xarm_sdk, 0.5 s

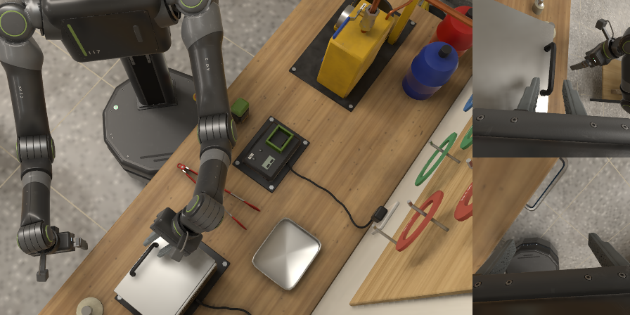R 641 -235 9, 0 0 -100, 0 -100 0, 110. L 704 54 219, 16 -65 -74, -64 -64 42, 34. Camera 897 225 1418, -31 4 -95, 14 99 0
right.set_servo_cartesian([641.1, -235.2, 8.8, 179.9, 0.1, 0.0])
right.set_gripper_position(850)
left.set_servo_cartesian([704.5, 53.5, 218.8, 150.3, -31.2, -28.3])
left.set_gripper_position(261)

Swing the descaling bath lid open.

right.set_servo_cartesian([641.1, -235.2, 8.5, 179.9, 0.1, 0.0])
left.set_servo_cartesian([710.3, 29.8, 192.2, 150.5, -31.5, -28.4])
left.set_gripper_position(231)
